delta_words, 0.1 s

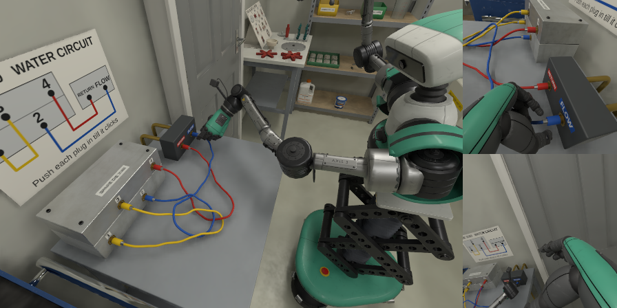R 288 132 930, -55 52 -65, -82 -18 55, 96, tips 15 -12 123, 21 106 124, 4 106 125, -13 107 122, -28 104 102. L -127 550 711, -61 73 30, 28 -15 95, 15, tips 16 -26 124, 15 -68 125, 6 -43 70, -10 -42 62, -22 -40 56. Base. Camera 603, -1 68 73, 100 1 0

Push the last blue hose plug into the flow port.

R right 0 L right 11 up 30 near 7 cw 2 tipleft 1 open 7t500505500i500496500m500500502r500500502l500500502
